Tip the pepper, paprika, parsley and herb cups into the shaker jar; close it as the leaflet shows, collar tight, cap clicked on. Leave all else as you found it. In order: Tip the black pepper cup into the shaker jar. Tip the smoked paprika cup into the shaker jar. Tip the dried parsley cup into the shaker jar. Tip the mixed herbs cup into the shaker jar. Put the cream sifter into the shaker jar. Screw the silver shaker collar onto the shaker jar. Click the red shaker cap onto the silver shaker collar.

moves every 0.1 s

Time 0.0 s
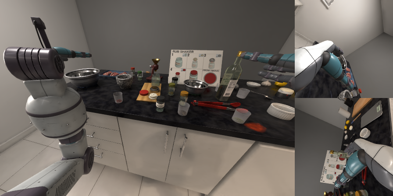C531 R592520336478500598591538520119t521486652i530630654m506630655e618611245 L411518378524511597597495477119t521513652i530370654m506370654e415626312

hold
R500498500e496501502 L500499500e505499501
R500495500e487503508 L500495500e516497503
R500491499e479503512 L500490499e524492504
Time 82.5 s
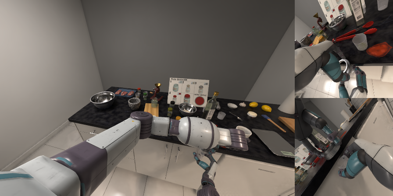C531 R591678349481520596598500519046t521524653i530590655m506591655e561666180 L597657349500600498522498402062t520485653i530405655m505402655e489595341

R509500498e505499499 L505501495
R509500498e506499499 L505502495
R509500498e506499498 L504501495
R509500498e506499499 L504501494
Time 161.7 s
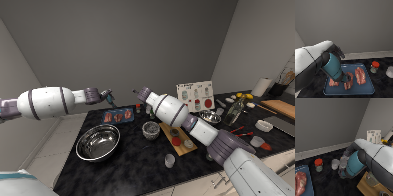C531 R497621423480592533563486577045t521525654i529589655m506592655e574594306 L430612417535587534544516412073t522489654i530395655m506396655e338553297

R461543508500507515500e481488510
R471547507500506512500e486488509
R480546505500504509500e487500503
R489542503500502506500e489511498
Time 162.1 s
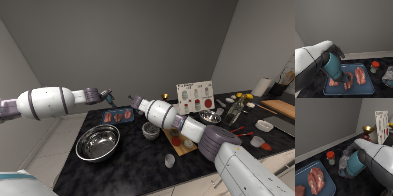C531 R483640426467588535571498570045t521525654i529589655m506592655e565591309 L430612416535587534544516412073t522489654i530395655m506396655e338553297

R496534501
R500525500500500501500
R500516500
R501510499
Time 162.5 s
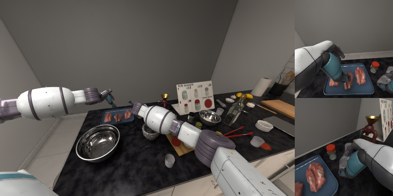C531 R481651426465587535572500570045t521525654i529589655m506592655e562596308 L430612417535587534544516412073t522489654i530395655m506396655e338553297

R500506499
hold
hold
hold
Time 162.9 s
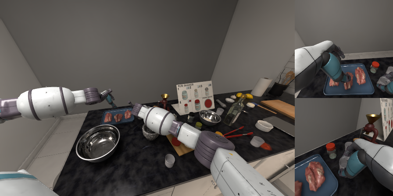C531 R481652426465587536572500570045t521525654i529589655m506592655e562597307 L430612417535587534544516412073t522489654i530395655m506396655e338553297

hold
hold
R501500501
R501501501
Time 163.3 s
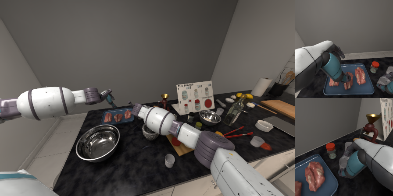C531 R482652426465587536572500570045t521525654i529589655m506591655e562597307 L430612417535587534544516412073t522489654i530395655m506396655e338553297

hold
hold
hold
Rt500501500m500499500
R500501500t500501500m500499500
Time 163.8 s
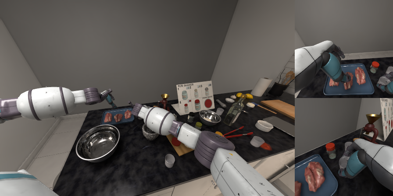C531 R482653426465587536572500570045t521525654i529589655m506592655e562597307 L430612417535587534544516412073t522489654i530395655m506396655e338553297

Rt500499500i500501500m500501500
hold
Rt500499500i500502500m500502500
Rt500498500i500502500m500502500
Rt500496500i500505500m500504500
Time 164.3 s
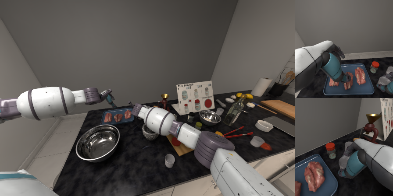C531 R482653426465587536572500570048t521524654i530591655m506593655e562597307 L430612417535587534544516412073t522489654i530395655m506396655e338553297

Rt500493500i500508500m500507500
hold
Rm500503500
hold
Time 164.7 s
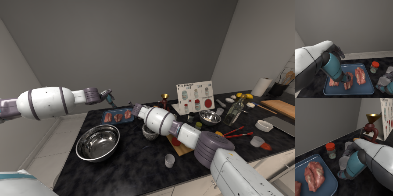C531 R482653426465587536572500570062t521517654i530599655m506600655e562597307 L430612417535587534544516412073t522489654i530395655m506396655e338553297

Rm500499500 Lt500499500i500501500m500502500
R500497499t500497500i500503500m500502500 Lt500495500i500504500m500504500
R501492498t500494500i500506500m500505500 Lt500497500i500501500m500501500
R503483498e508491502 Lt500500499m500501500
R504475496e512485504 Lt500499500i500502500m500501500
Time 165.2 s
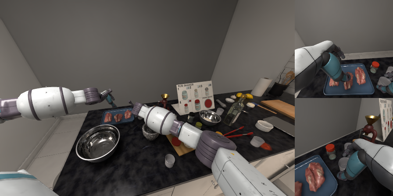C531 R482649426465587536572500570071t521512654i530604655m506603655e564596308 L430612417535587534544516412068t522486654i530397655m506398655e338553297

R508465493e520470507 Lt500498500
R514461489499500499500e526469505 Lt500499500i500501500
R524458484499499497500e532479499 Lt500499500i500501500
R532463477499498495500e538487493
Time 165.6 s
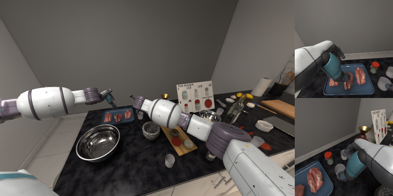C531 R487635422466587536572499570073t521511654i530605655m506604655e575585309 L430612417535587534544516412066t522485653i530399655m506399655e338553297

R540465473499498494500e544484490 L507501497
R545467470498498493500e547480487 L515501495500501501500
R548471468498499493500e547480485 L527505489498503503500
R549474468498499493500e547480482 L539507485498504504500
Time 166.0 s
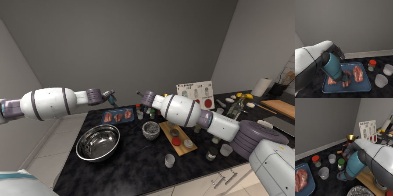C531 R504621410473590534570493571073t521511654i530605655m506604655e594578303 L434613415535588533543516411065t522485653i530399655m506399655e339554299

R549478468498498493500e546482479 L549508481498505505500
R551484468498498493500e546485475 L554510479497505505500
R552491467498498494500e546489471 L556510478496506505500
R553496465498499494500e546491466 L556510478497506505500
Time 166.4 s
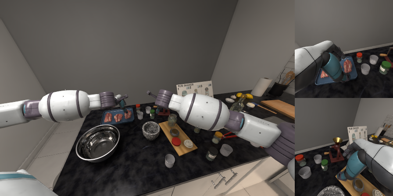C531 R528612393482593533567487573073t521511654i530605655m506604655e614572292 L457617404530591527534516407065t522485653i530399655m506399655e348561311

R554499464498499494500e544492463 L556510477497506505500
R554499465498499495500e543492459 L556510477497506505500e534515536
R554501465498499495500e542492456 L556510477496505505500e538515536
R554501464499499495500e540492454 L556509478497505505500e541517536
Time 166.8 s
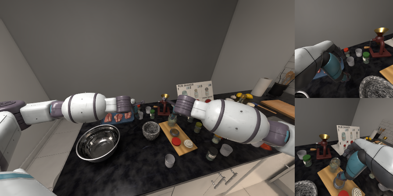C531 R550612378489594531564483574073t521511654i530605655m506604655e633569275 L481621394526594521525514404065t522485653i530399655m506399655e362568326

R554500464499499495500e538491451 L556510478497506505500e544517534
R554501464498499495500e535492449 L556511478497506505500e548517533
R554499465498499494500e532490446 L556508478497506505500e551515531
R553501465498499495500e529491444 L556511477497506506500e554515529
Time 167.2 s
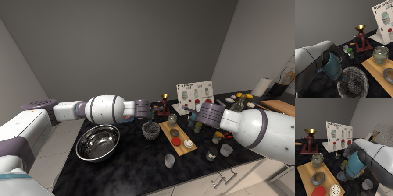C531 R573612362496595530562479576073t521511654i530605655m506604655e648565252 L505626384520597515516512402065t522485653i530399655m506399655e382575339

R553501465499499495500e527490441 L556510477497506505500e556513527
R554501464499499495500e524490438 L556510477497505505500e557512524
R553500464499499494500e520490437 L555510477497505505500e559511520
R553499465499499494500e515490436 L556509478497506505500e560510517
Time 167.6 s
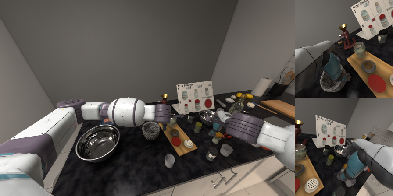C531 R596612346503596529559475577073t521511654i530605655m506604655e657561226 L528630373513599509507508401065t522485653i530399655m506399655e407580349

R553500465499499494500e512490436 L556509478497506505500e561509514
R553501464498498493500e508490436 L556511477497506505500e561509511
R553500464499498492500e504490436 L556510477497506505500e561507507
R552499465499499492500e500490438 L555509477498505505500e561505503
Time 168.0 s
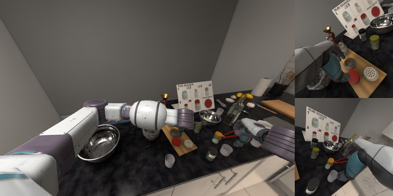C531 R619612330512595527554470579073t521511654i530605655m506604655e661557198 L552634363506600504498504400065t522485653i530399655m506399655e433584354

R548500467499499493500 L551508478498505504500e557504500
R543501470499499494500 L546508481498505503500e550504499
R532501478499499495500 L534507486498504502500e537503498
R521500486499499496500 L522503492499502501500
